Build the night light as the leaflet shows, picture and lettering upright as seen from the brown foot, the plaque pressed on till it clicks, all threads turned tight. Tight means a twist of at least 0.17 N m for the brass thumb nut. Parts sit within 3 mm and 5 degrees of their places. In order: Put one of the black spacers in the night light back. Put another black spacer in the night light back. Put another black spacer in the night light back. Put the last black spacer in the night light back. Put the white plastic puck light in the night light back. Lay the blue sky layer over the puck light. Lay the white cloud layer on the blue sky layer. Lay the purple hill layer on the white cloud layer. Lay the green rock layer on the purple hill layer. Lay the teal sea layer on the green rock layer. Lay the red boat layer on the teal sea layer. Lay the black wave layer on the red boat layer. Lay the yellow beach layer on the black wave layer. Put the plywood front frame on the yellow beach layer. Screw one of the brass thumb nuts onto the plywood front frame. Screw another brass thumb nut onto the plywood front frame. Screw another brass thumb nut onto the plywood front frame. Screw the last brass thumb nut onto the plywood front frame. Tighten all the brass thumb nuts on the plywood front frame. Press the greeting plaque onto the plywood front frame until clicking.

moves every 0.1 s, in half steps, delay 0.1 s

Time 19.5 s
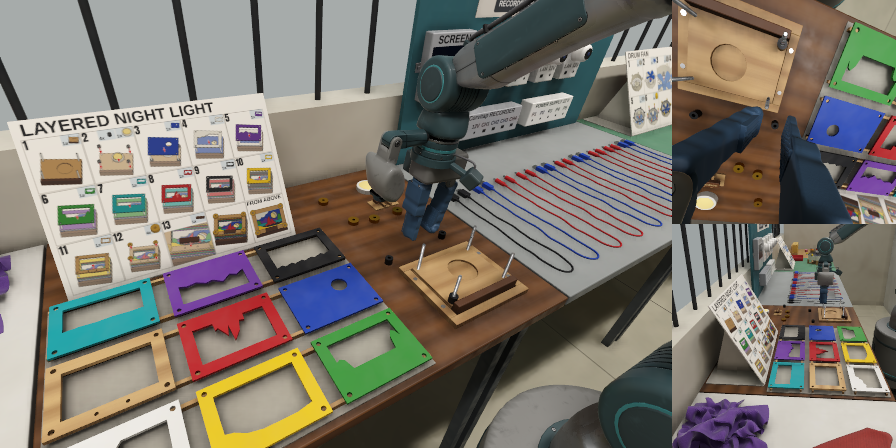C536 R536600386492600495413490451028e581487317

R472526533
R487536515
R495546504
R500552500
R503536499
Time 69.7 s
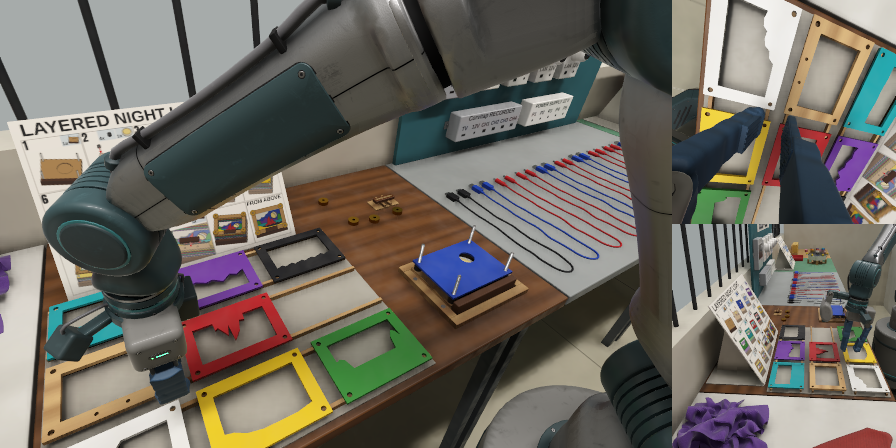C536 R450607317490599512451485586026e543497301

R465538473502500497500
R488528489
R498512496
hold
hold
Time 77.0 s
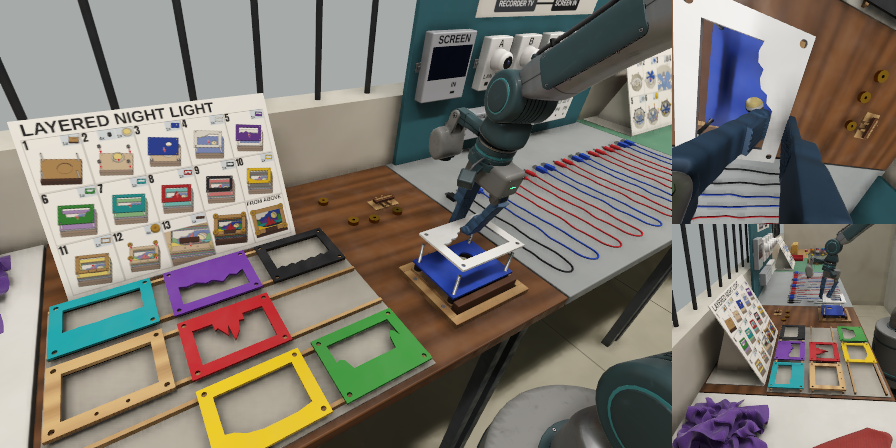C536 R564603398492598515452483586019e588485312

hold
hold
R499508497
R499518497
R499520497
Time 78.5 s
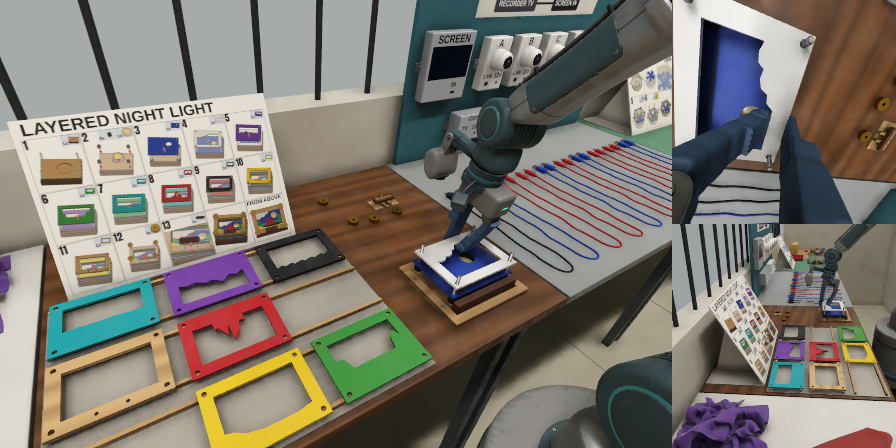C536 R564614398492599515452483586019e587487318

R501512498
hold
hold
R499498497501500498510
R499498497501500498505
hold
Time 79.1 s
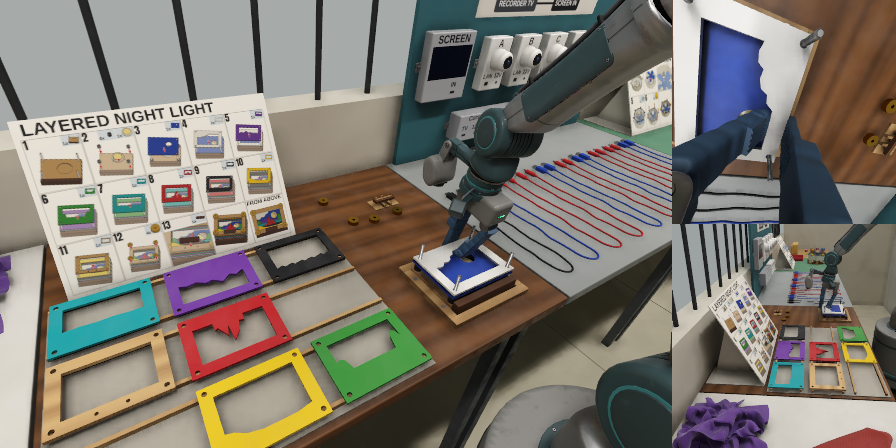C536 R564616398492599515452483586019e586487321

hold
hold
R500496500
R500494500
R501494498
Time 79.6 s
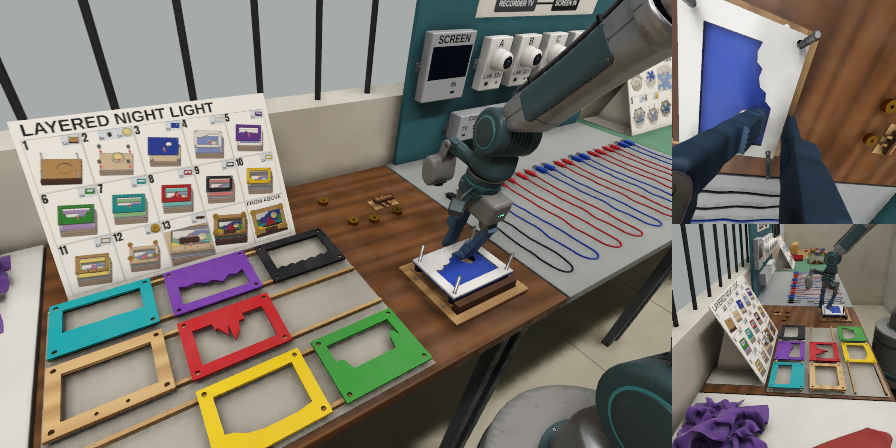C536 R564616398493599515452483586024e586487321

hold
R501496498
hold
R501494498
R501474498
R499448497
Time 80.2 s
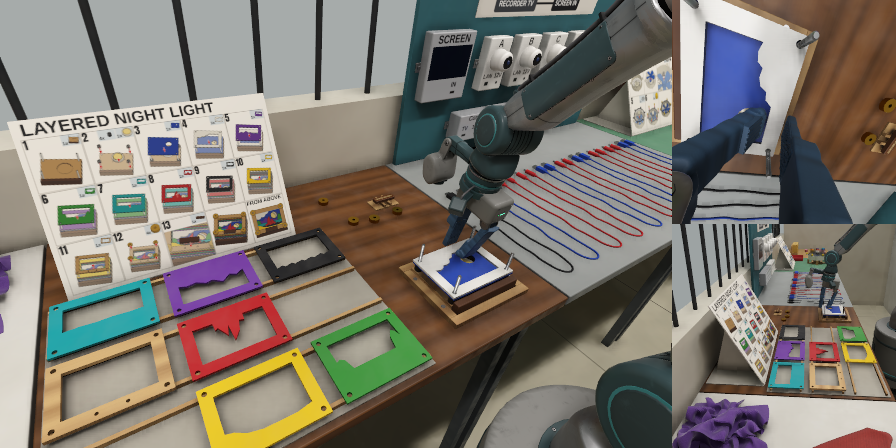C536 R564615398493599515452483586024e586487320

R497424498
R489416496502494501500
R459440484499468502500
R426472473499438502500
R399498464500416500500
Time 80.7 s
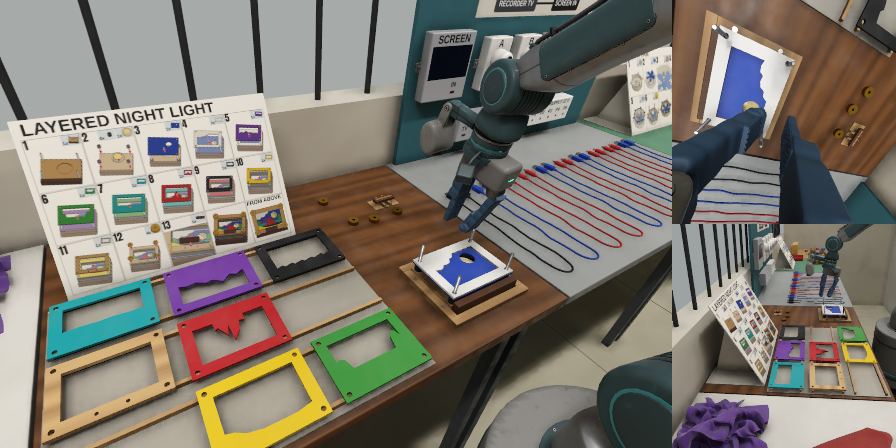C536 R558598396490598514439482577024e588485309

R385508457500406500500
R379512453498402501500
R379512454496402502500
R379510453497402503500
R380510454497402505500
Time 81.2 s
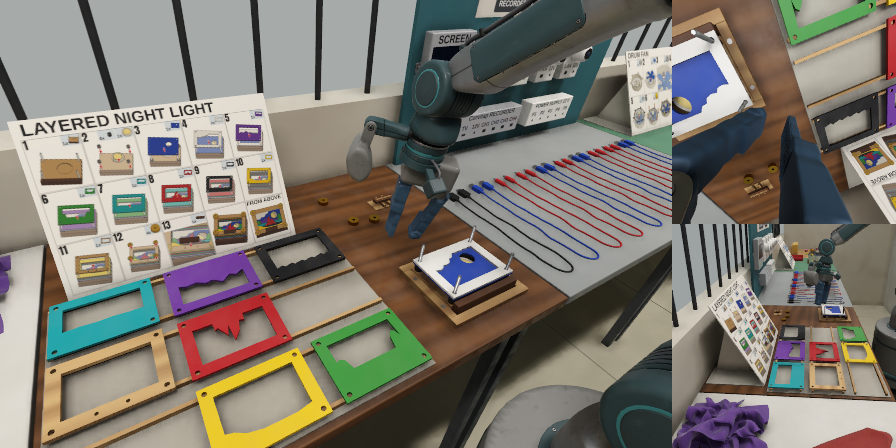C536 R528600385484599502401484505024e582486314

R382512454498402504500
R381512454498402502500
R381512453499402502500
R382512455498402503500
R384512455497404503500
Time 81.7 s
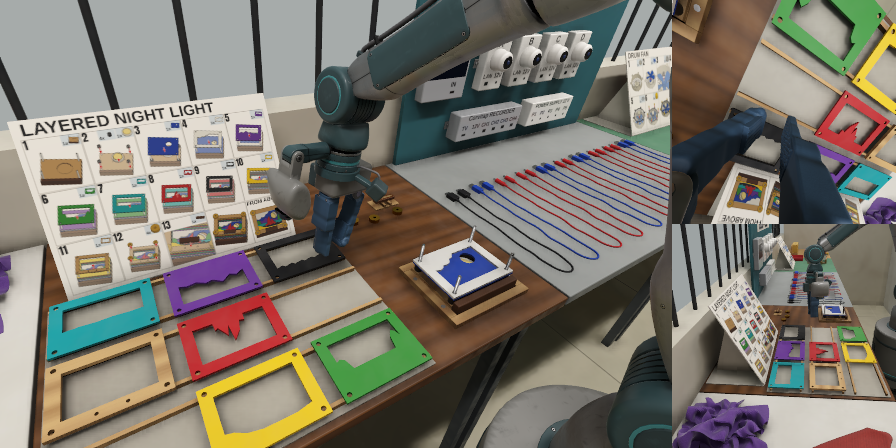C536 R496603373489599488434484427024e565492323

R385512456497404502500
R383512456496402502500
R387510457499404502500
R393510460498410502500
R406512466500420502500
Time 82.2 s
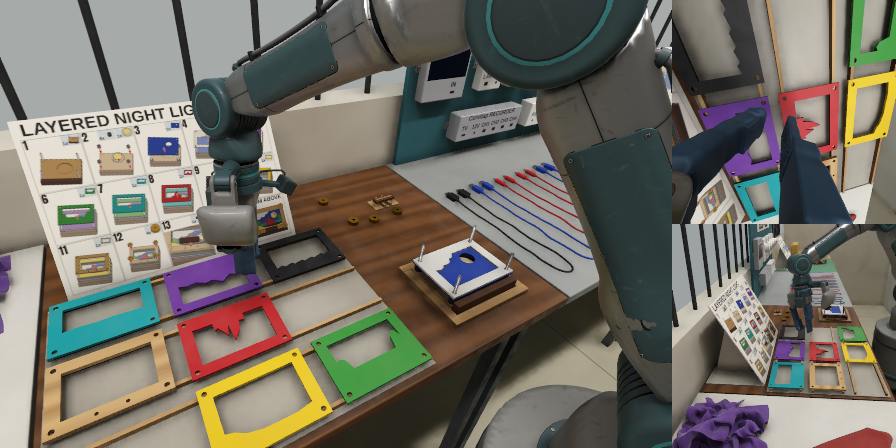C536 R468606364501598483506483402024e541504328

R436528477500444502500
R465538484499470502500
R489530495499488502500
R496512498
hold
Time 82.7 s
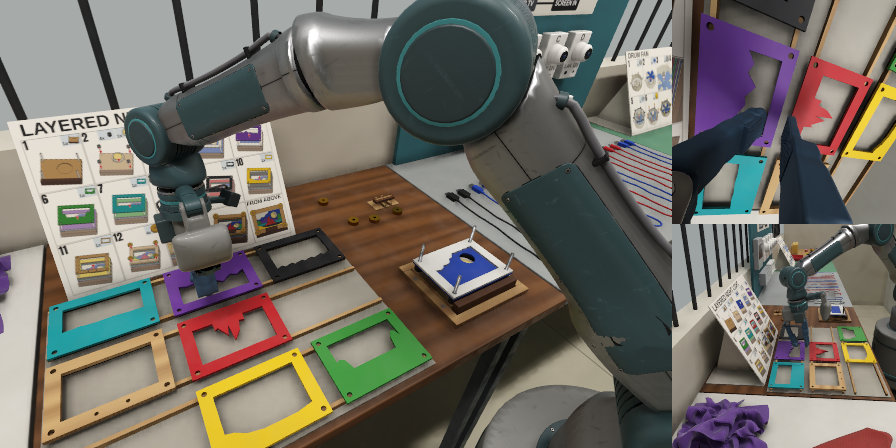C536 R453614358509598484549482415024e527515328

R503500499
hold
hold
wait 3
R504496497
hold
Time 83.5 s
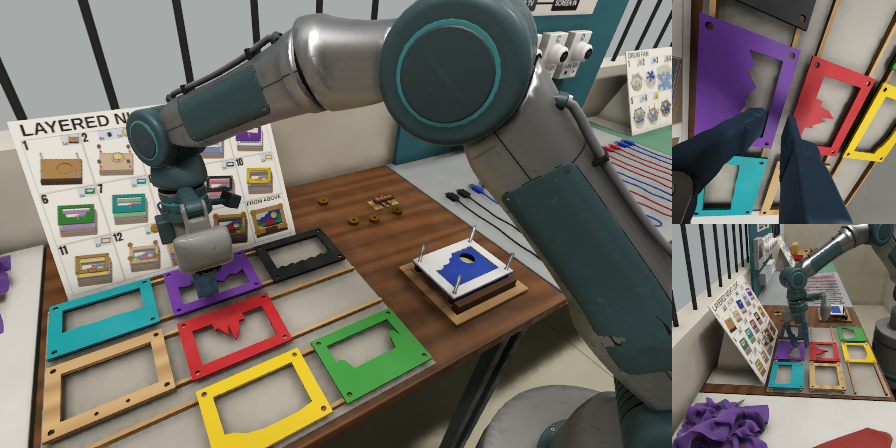C536 R453614358508598484548482414024e527515328

R503496499
hold
hold
R502512497502500501500
R499528493
R499532493
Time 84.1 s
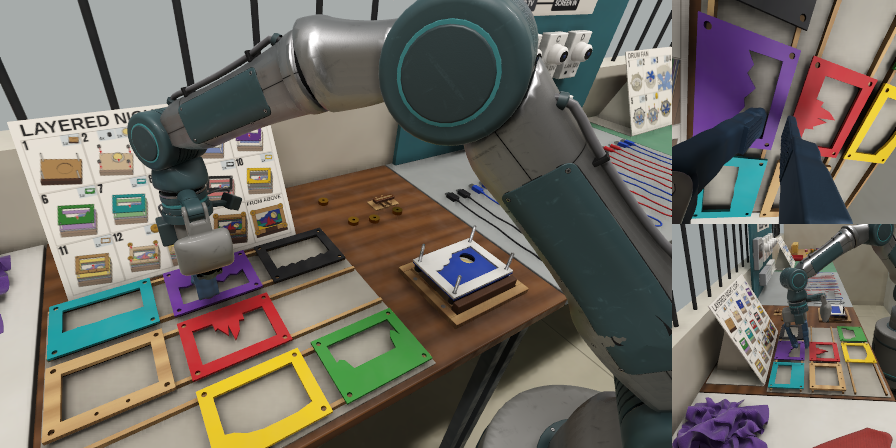C536 R453616358508599485548483414024e527515328

R499526497
R501522498
R503520499
R503512499
hold
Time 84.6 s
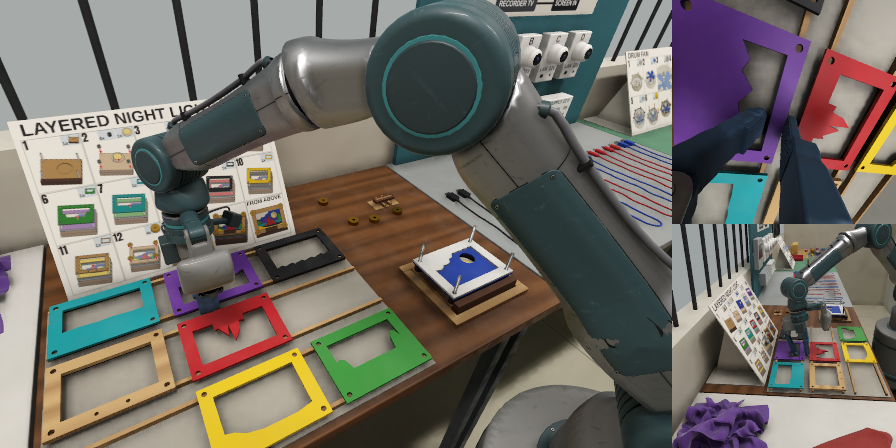C536 R453623357508599485548483414024e524518329

hold
hold
R503496499502500501476
hold
hold
hold
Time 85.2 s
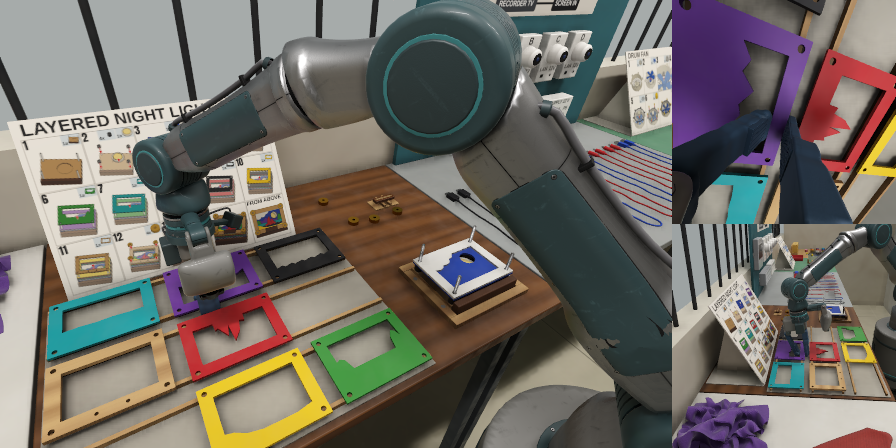C536 R453623358508599486548484414017e524518329

hold
hold
R501474498
R504450497
R512432502500506500500
R527430509500516500500
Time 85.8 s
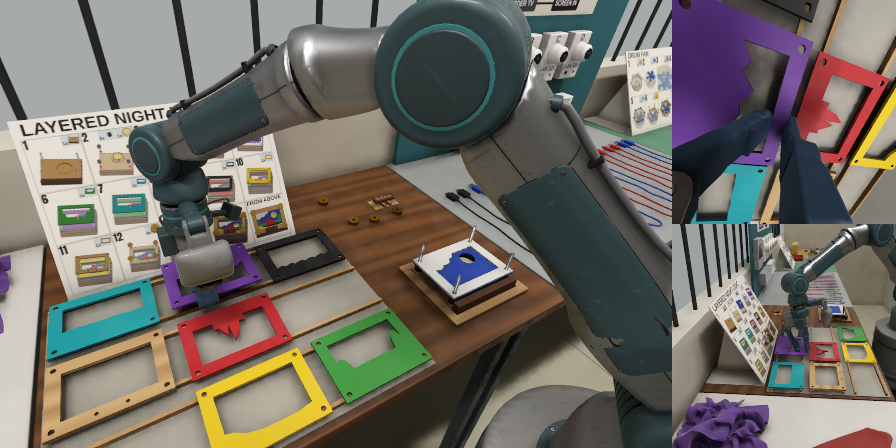C536 R453617357508599486548484414016e526516328

R556442519500544500500
R585460526498572499500
R605474533498586499500
R611478537500590500500
R613480539500592498500
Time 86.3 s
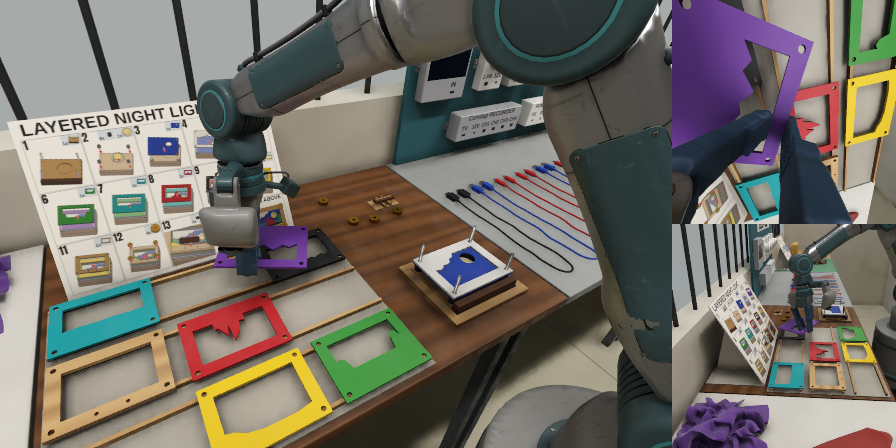C536 R472606364498598483496483402016e542503328

R612478538500592498500
R612480538499592498500
R614480538500592500500
R613480540502592499500
R614478542501590499500
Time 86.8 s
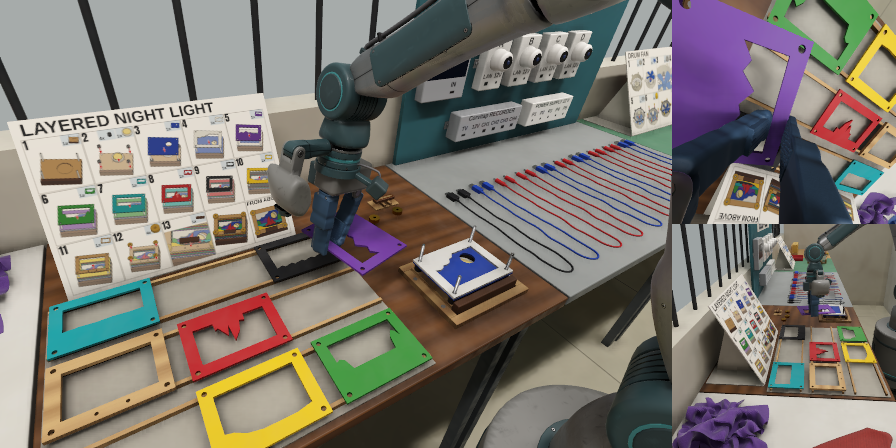C536 R501601375485598488423481439016e566491323

R614478542501590498500
R615480542501592498500
R615480542500592498500
R615480543502592498500
R617478543502592496500
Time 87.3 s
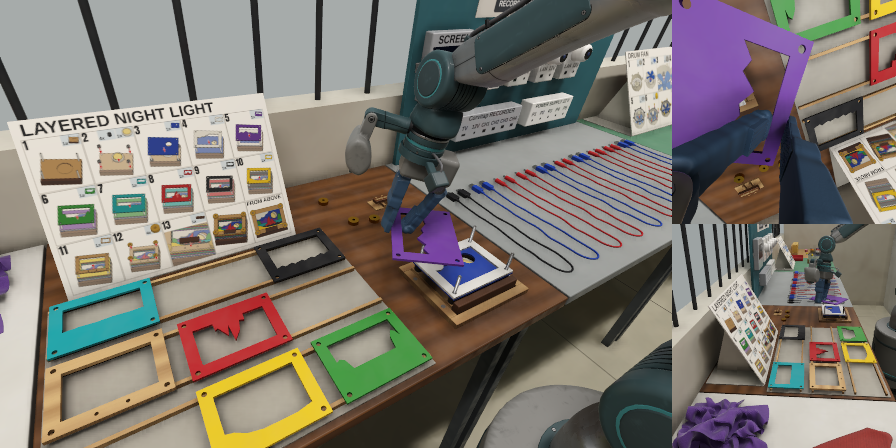C536 R532597386480598503404480518016e582486313

R615480542501592496500
R609482540501588497500
R598486537502578496500
R572498526502556496500
R542516515502534497500
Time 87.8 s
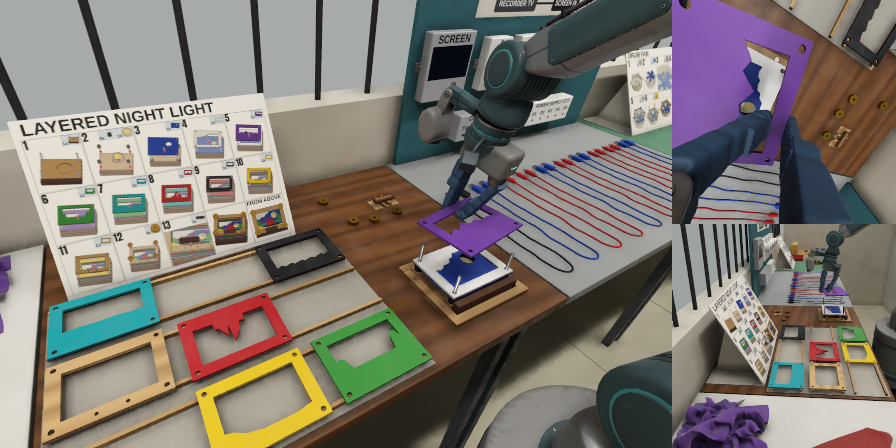C536 R559593396488598516444480580016e589485306

R519538508
R506550501
R501538498
R501516498500500500500
hold
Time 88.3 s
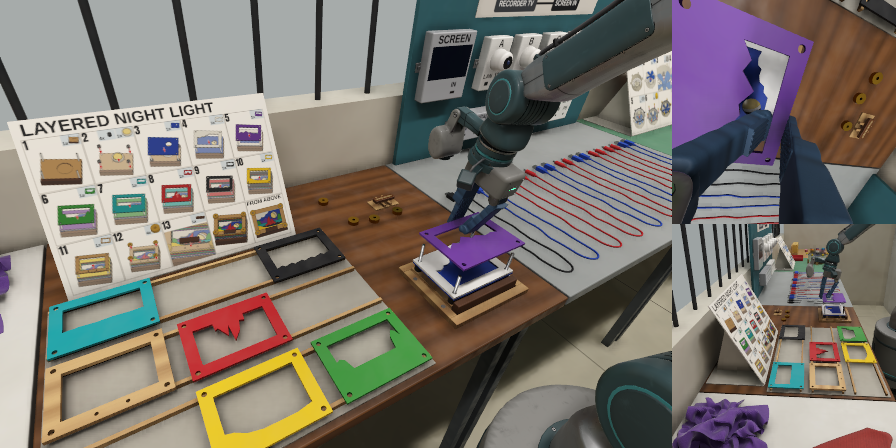C536 R563602398490598518452480585016e589485310

hold
hold
R499498497
hold
R498500496
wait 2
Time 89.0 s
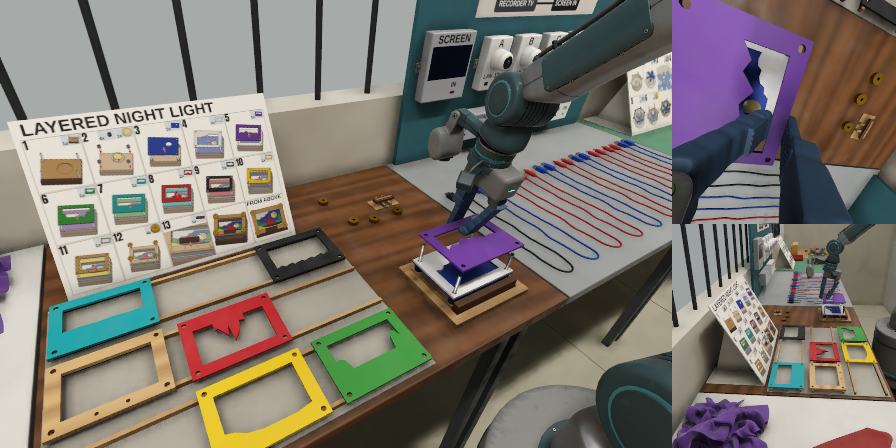C536 R563603398490598517452480585016e588485310

hold
R499508497
R499516497
R499520497
R501516498
R501514498
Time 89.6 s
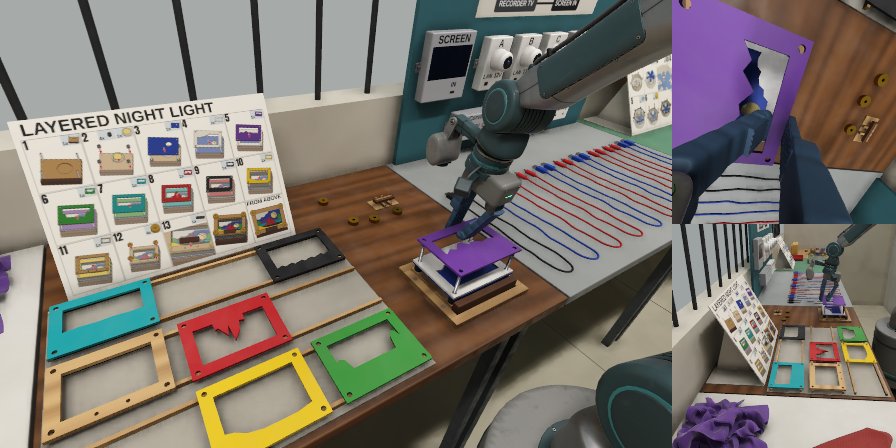C536 R563606397490598517452480585016e588486312

R501512498
hold
R501500498
hold
hold
hold
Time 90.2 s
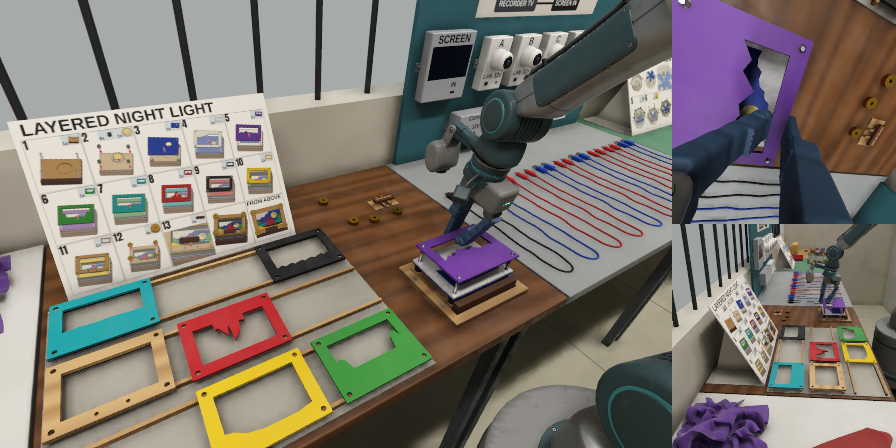C536 R563609397490598517452480585016e587486314

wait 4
R501516498
R501534498
R501538498
R501526498
R501512498
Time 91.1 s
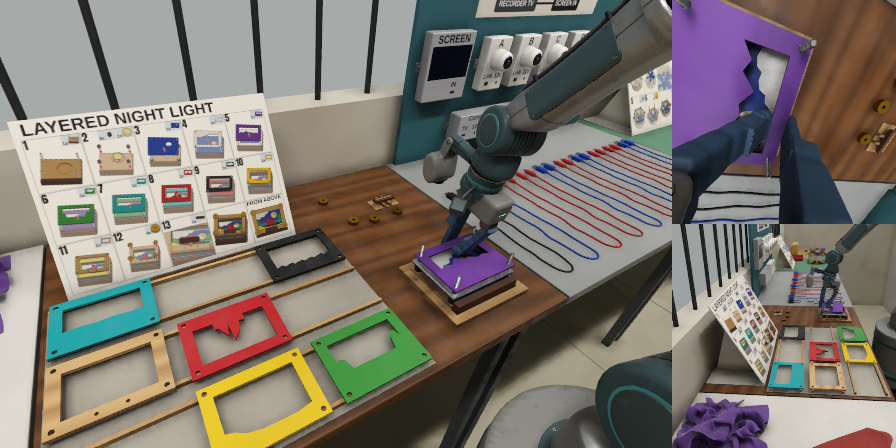C536 R563615398490598517452480585016e586487318

hold
hold
R501502498500500500510
R501502498500500500504
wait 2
R500502496
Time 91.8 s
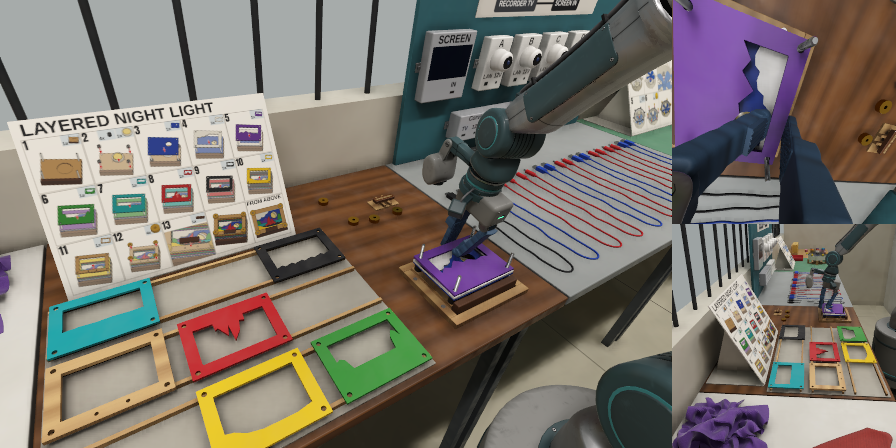C536 R563616398491598517452480585018e586487320

R500498496
R500496496
hold
hold
R501474498
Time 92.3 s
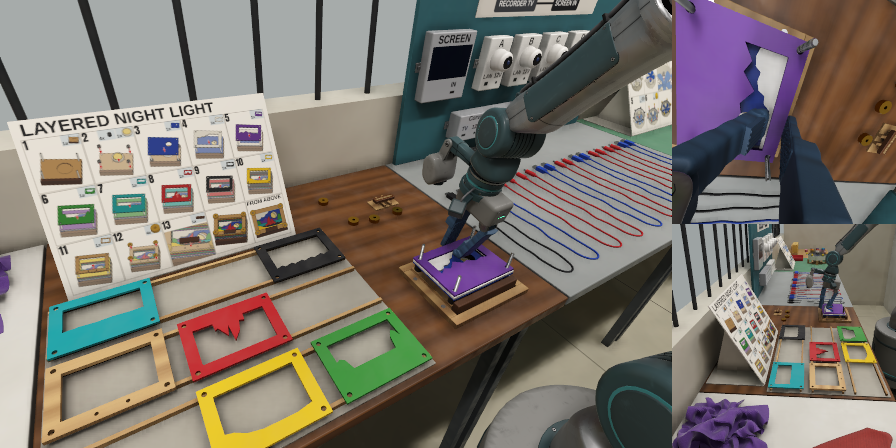C536 R563615397491598517452480585020e586487319

R501448498
R499424497
R493418492500500500503
R474434476
R454460455
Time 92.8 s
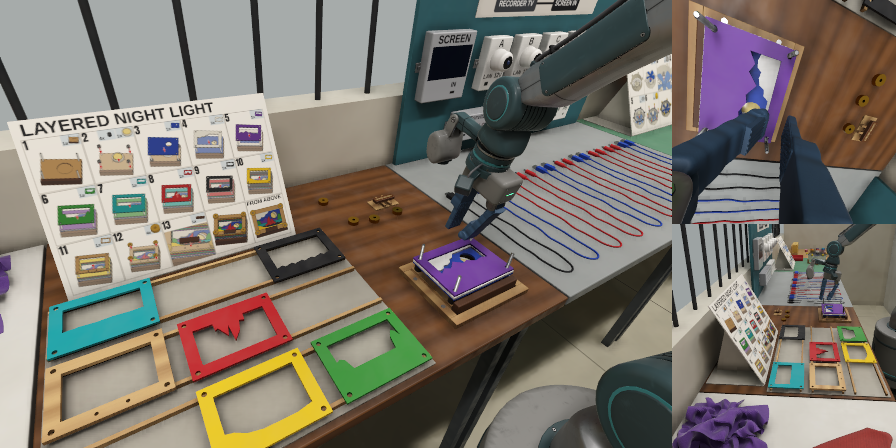C536 R562602397490598518452480585020e589485309

R431488435498500499500
R416506420
R409514414
R407514413
R407514413497500501500
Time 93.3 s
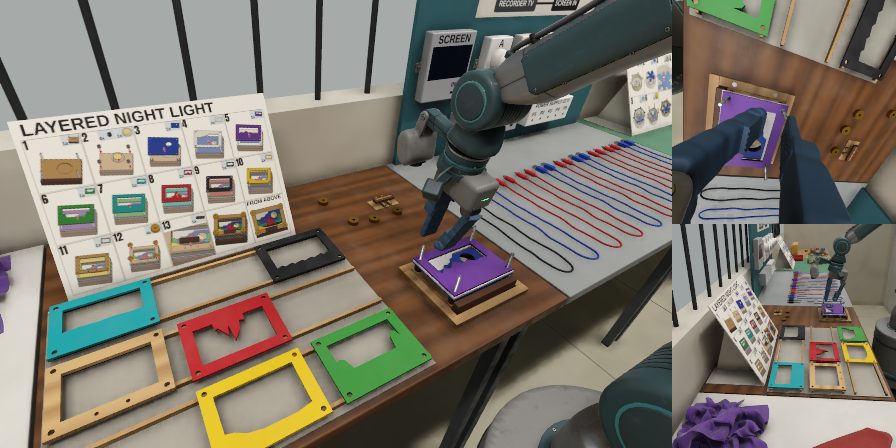C536 R544599380491598517452481585023e590484300

R407516413
R408516414497500501500
R412516416
R428518432
R448524450
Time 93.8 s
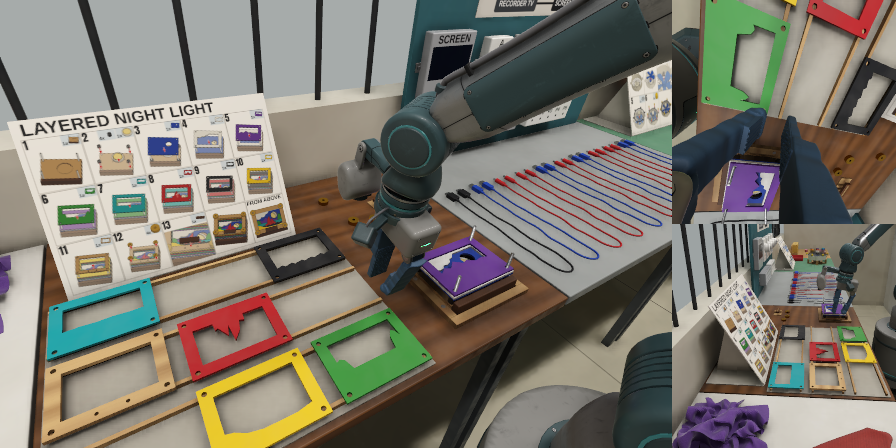C536 R519603358493598517452482586023e586484301

R472542473
R489552487
R499540497
R502516497
R504502497
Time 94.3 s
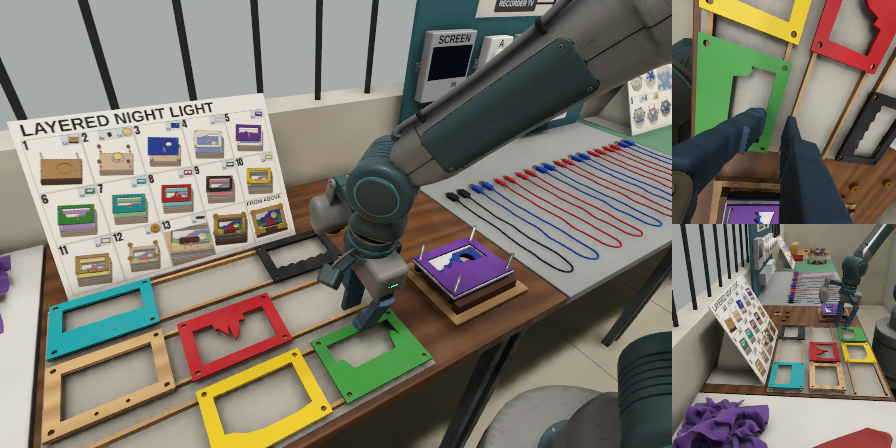C536 R512612351492598516452482586023e577486305

hold
hold
hold
R501516498
R500532496499498502500
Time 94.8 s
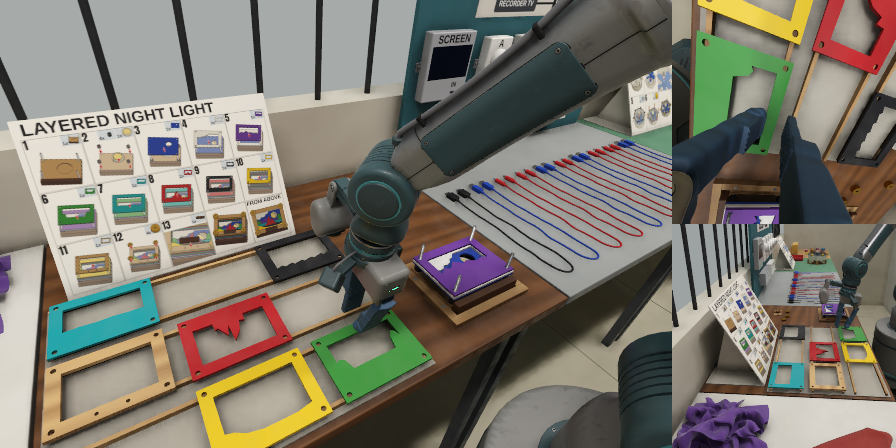C536 R512614351491598516452482586023e577486305

R500534496
R502526497
R504522498500500500500
R504520498
R503512499
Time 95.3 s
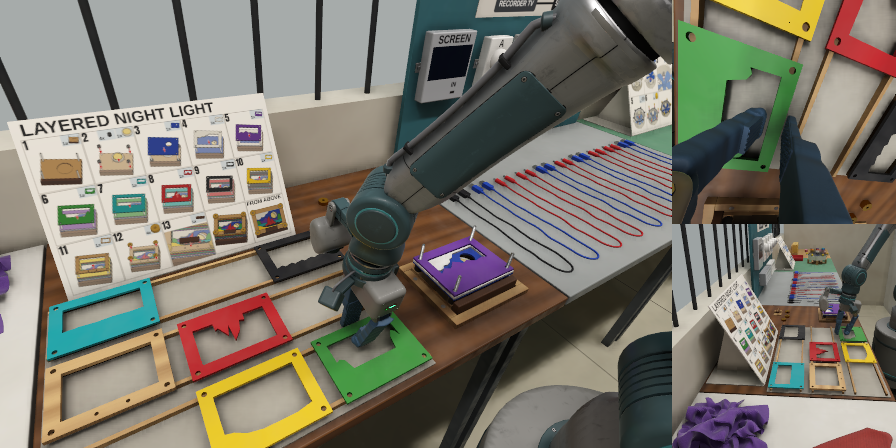C536 R512622351491598515451483585023e571487308

hold
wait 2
R501498498
R501498498500500500476
hold
hold
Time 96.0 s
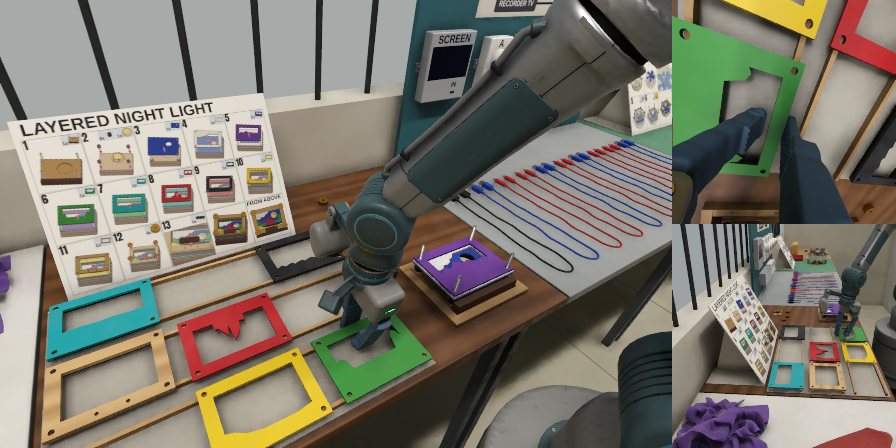C536 R512624351491599515451483585020e570487309

hold
hold
hold
R503474499
R503450499
R504426500
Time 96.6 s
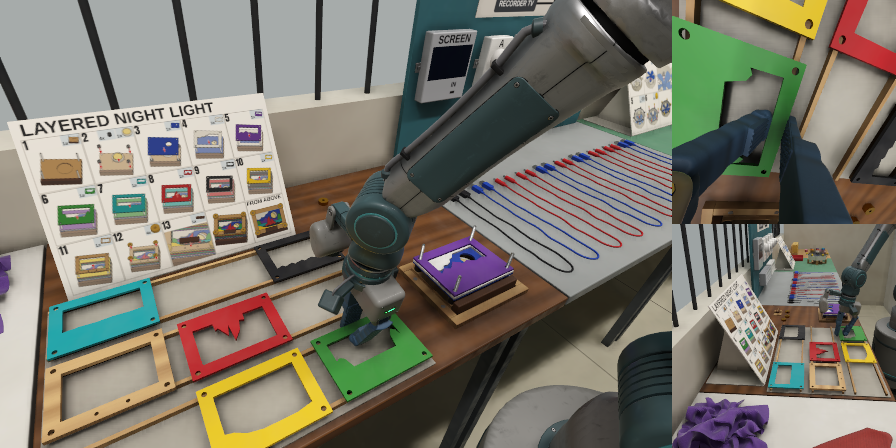C536 R512622351491599515451483585017e571487308

R508418507
R521422519
R539436536
R562456557
R580470574503502499500
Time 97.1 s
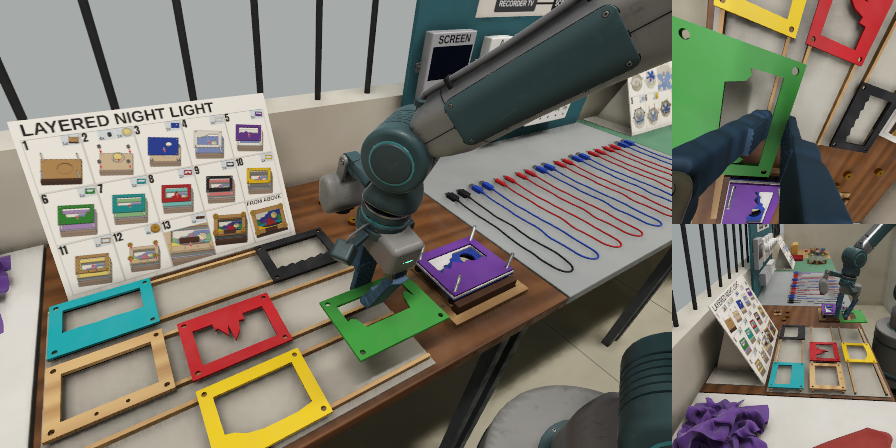C536 R516603355491598515451483585017e585484301

R589478582
R593480583
R592480585503500499500
R590480584
R589480583504502498500
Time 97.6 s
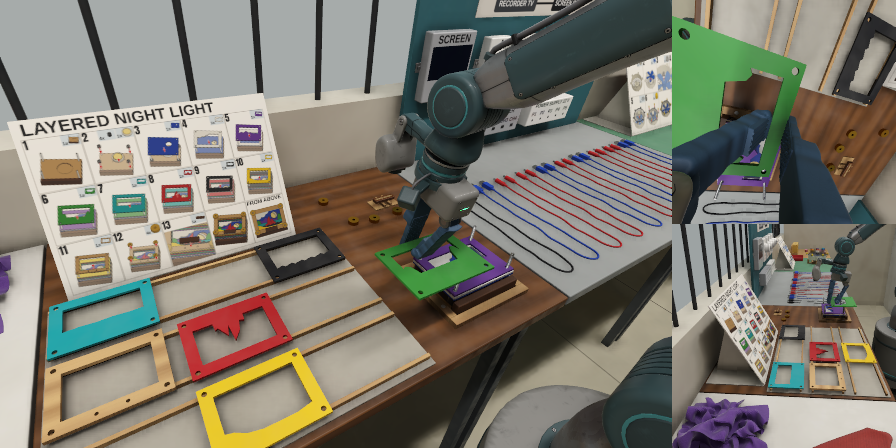C536 R538597376490598515452482586017e590484299

R586482579504502498500
R568494562
R547508543
R523532520
R509548508
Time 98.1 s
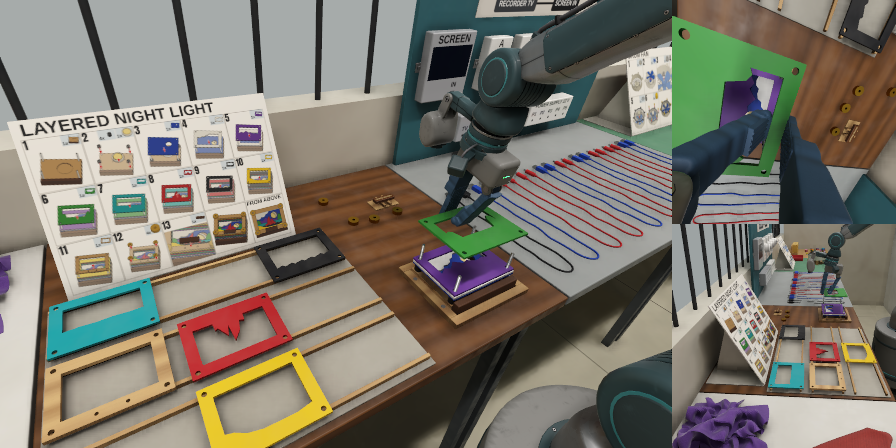C536 R557595394490598517452481586017e589484305

R503538499
R501516498
hold
R501500498
hold
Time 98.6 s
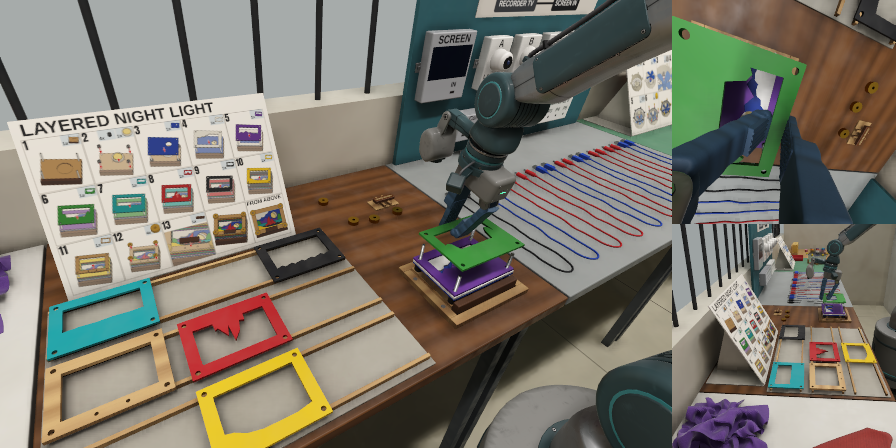C536 R559602395491598517452480586017e588485309

hold
hold
R499508497
R499520497500498500500
R499522497
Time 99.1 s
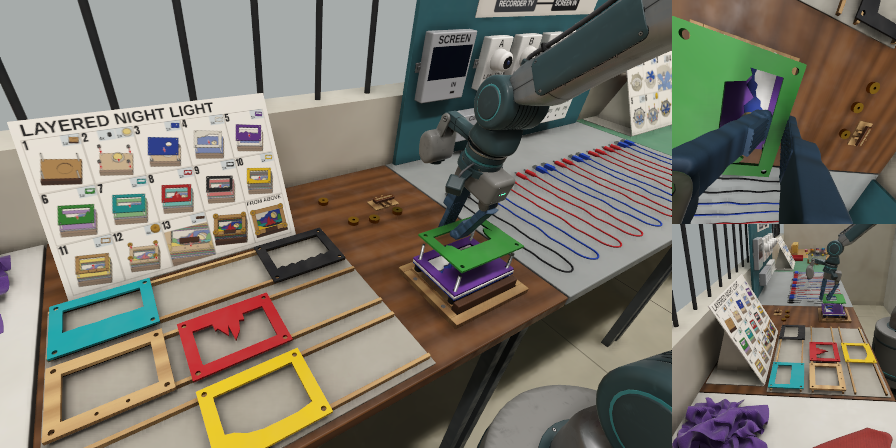C536 R558604395491598517452480586017e588485310

R501516498
R501514498
R501514498
R499508497
hold
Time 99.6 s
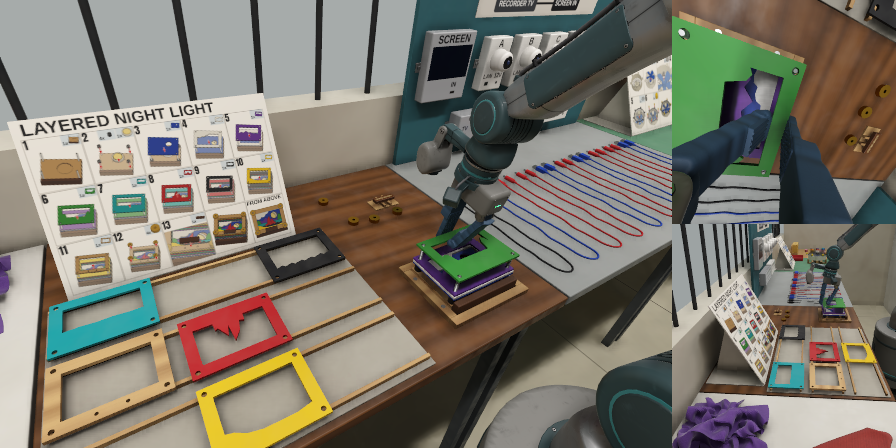C536 R558609395491598517451481585017e587486313

hold
hold
R501514498
R501530498
R501532498
R501520498
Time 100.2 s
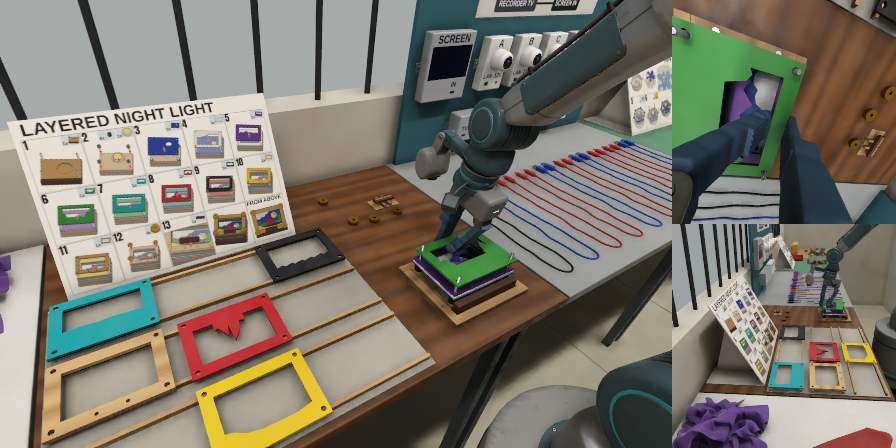C536 R558612395491598517451481585017e586486316

R501510498
hold
R501498498
hold
R501498498500500500510
R501498498500500500505
hold
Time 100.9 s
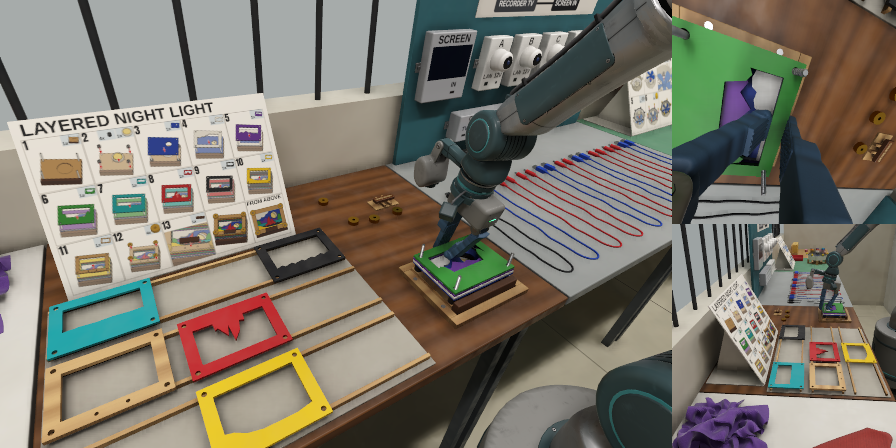C536 R558615395491598517451481585017e585487318

hold
hold
R501498498
R501494498
hold
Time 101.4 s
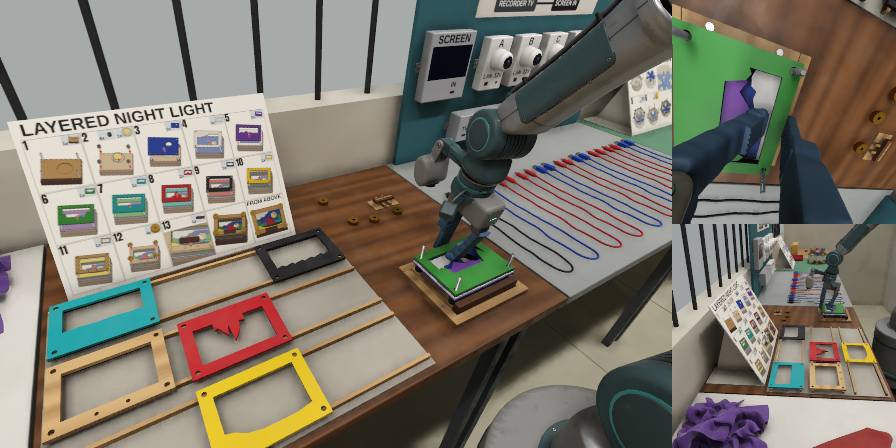C536 R558615395491598517451481585021e585487318

hold
hold
R500472500
R498446499501500498503
R493426496501500498503
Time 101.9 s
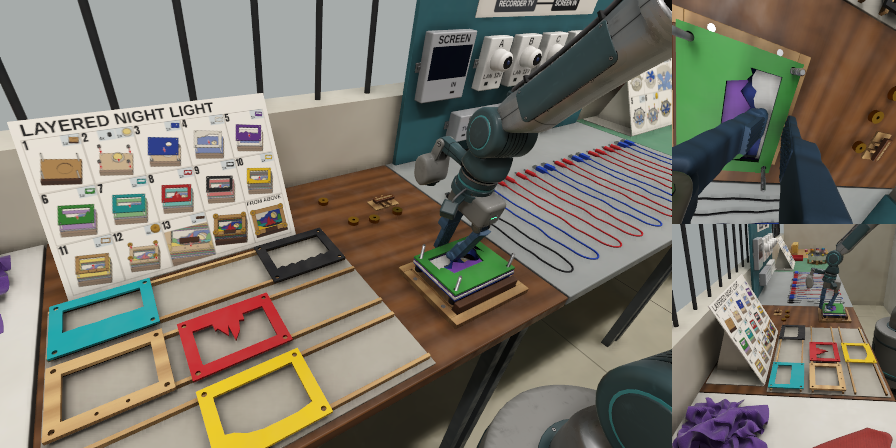C536 R558613395491598517451481585022e586486316

R481424494500500500500
R442448488502500501500
R403480479
R378500476502500501500
R374506474502500504500
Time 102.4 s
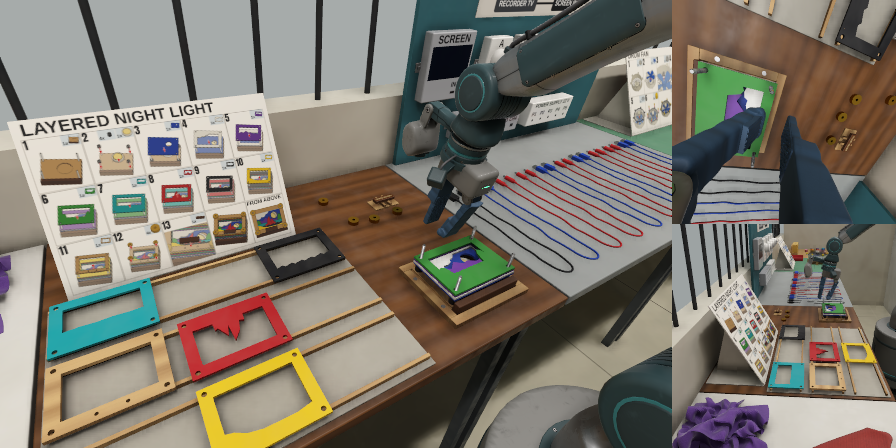C536 R547599393491598518451480585025e587485308

R372508474
R372508471502500504500
R369506472
R371506473503498504500
R371506473503498504500
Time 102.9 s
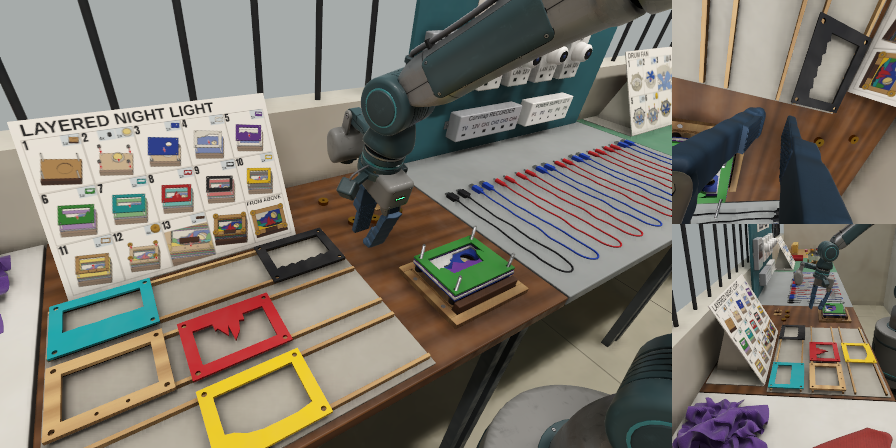C536 R513601386490597520452478585025e575487314

R372508471502500504500
R372508471502500504500
R371506473502500505500
R372506474502500505500
R372506474503500504500
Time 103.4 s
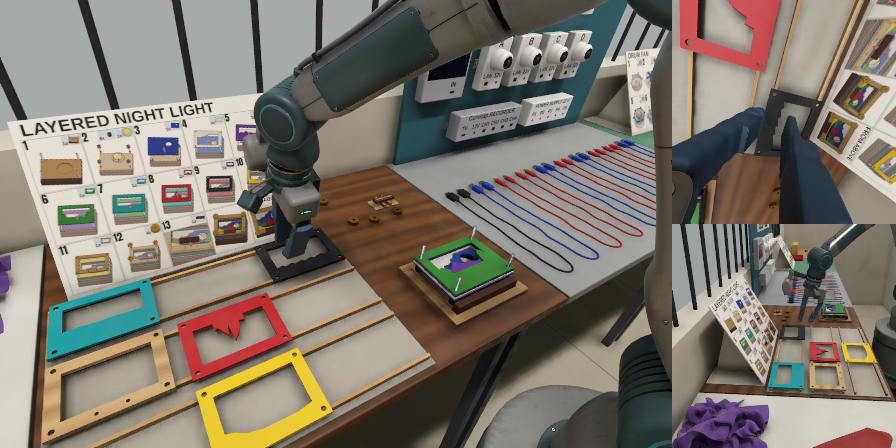C536 R479603379489597522452475584025e556494319

R371508473503498504500
R371508473504498505500
R373506472
R373506472502500504500
R372506473502500504500
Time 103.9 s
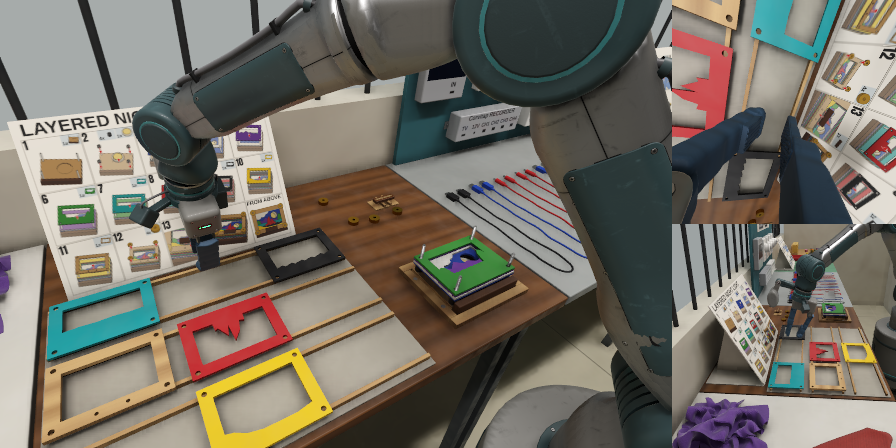C536 R445605372487596525452472583025e534506321

R372506474502500504500
R377506474504500505500
R387510476
R420524483
R455538491
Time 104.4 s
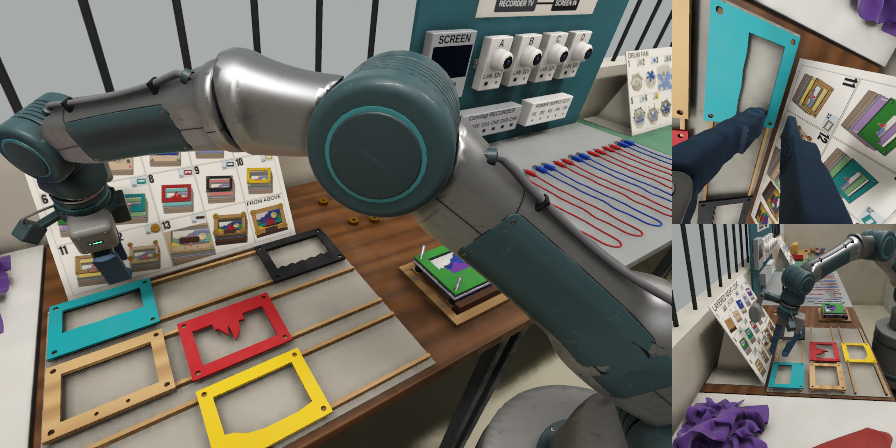C536 R412607366486595527453470583025e511530320

R483528497
R497512498
hold
hold
hold
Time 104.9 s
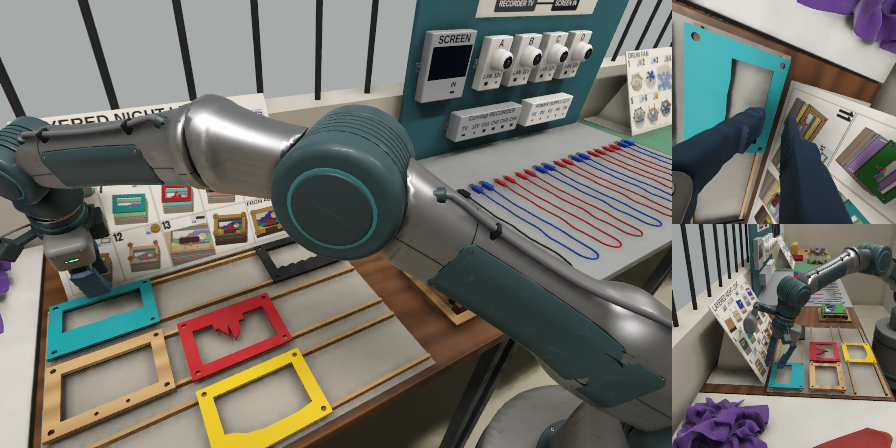C536 R406613364485595527453469583025e506538320

hold
hold
R505498498
hold
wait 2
R502512497501500503500
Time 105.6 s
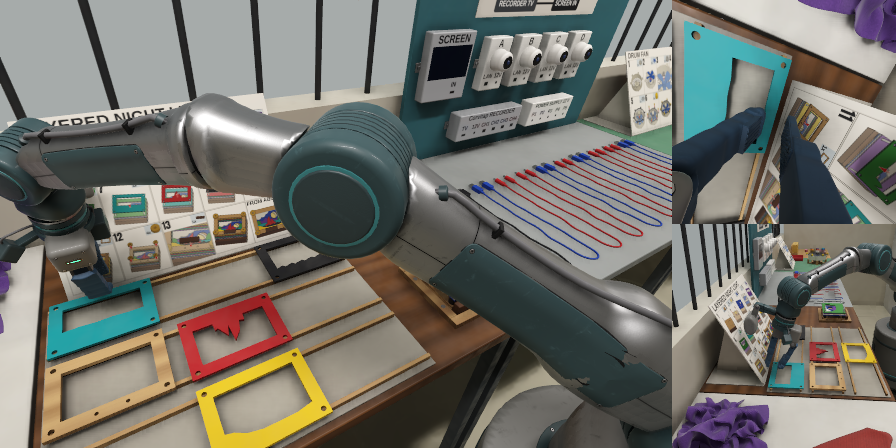C536 R406613365485595527453469583025e506538320

R501528494
R500532496
R499526497
R503522499
R504520497
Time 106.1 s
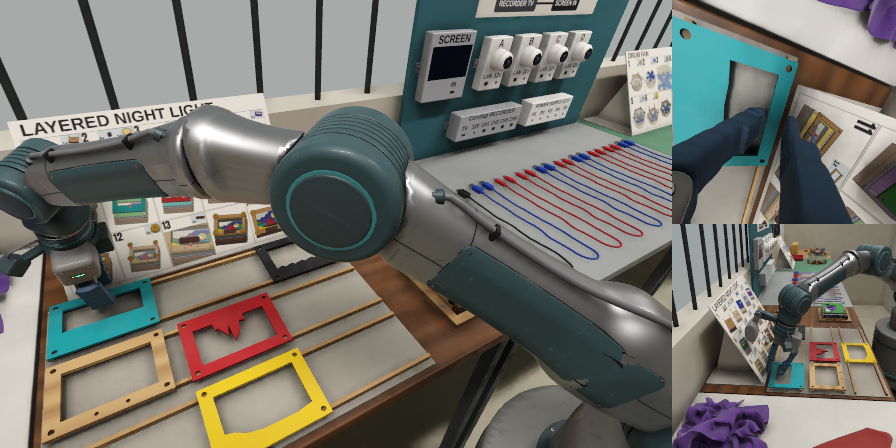C536 R406619364484595527453469583025e505539320

R504512497
hold
hold
R503498499500500500476
hold
hold
